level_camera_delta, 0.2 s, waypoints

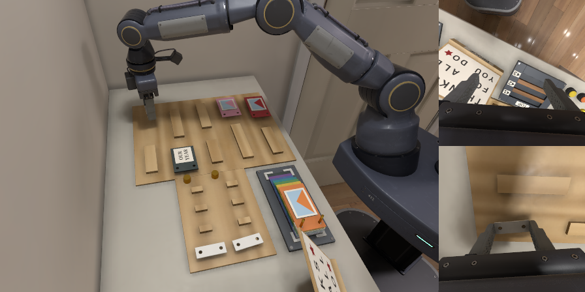R -178 511 661, 0 100 0, 34 0 -94, 58. L 306 354 61, 0 100 0, 56 0 -83, 110. Base. Camera 551, 2 70 71, 100 -3 0

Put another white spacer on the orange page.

R525468476500490500495 L500500500500500500500 B500500500
